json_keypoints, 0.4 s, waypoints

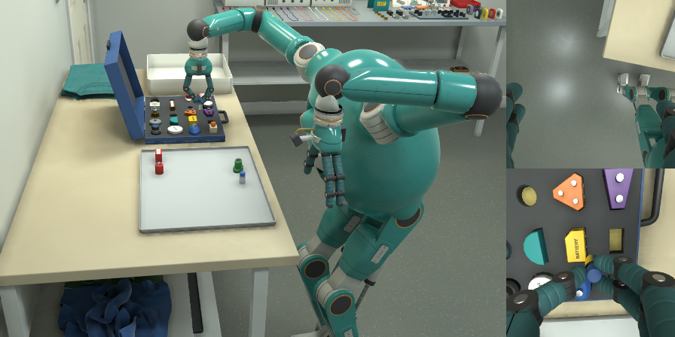R 416 -381 116, -1 1 -100, -99 15 1, 5, tips 0 -11 145, 12 11 146, -12 11 146. L 325 425 212, 1 0 -100, 0 -100 0, 126, tips 0 75 145, 12 -74 147, -12 -74 147. Base. Camera 825 1433 827, -28 -84 -46, -95 30 4
{"right": {"points": [416.8, -381.7, 236.1, 428.6, -382.8, 116.0, 403.6, -379.1, 116.1], "thumb": [0.0, -11.5, 145.2], "index": [11.5, 11.1, 146.5], "middle": [-11.5, 10.7, 146.1]}, "left": {"points": [324.1, 424.9, 331.5, 325.2, 351.8, 211.6, 324.9, 497.9, 211.5], "thumb": [0.0, 75.1, 145.4], "index": [11.5, -74.1, 146.5], "middle": [-11.5, -74.1, 146.5]}, "base": [0.0, 0.0, 0.000]}

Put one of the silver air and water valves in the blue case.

{"right": {"points": [450.7, -524.2, 235.7, 459.3, -525.4, 115.6, 439.5, -522.6, 115.8], "thumb": [0.0, -5.7, 142.3], "index": [11.5, 5.5, 144.5], "middle": [-11.5, 6.3, 144.4]}, "left": {"points": [324.5, 424.9, 331.4, 325.5, 352.0, 211.3, 325.3, 498.1, 211.4]}}
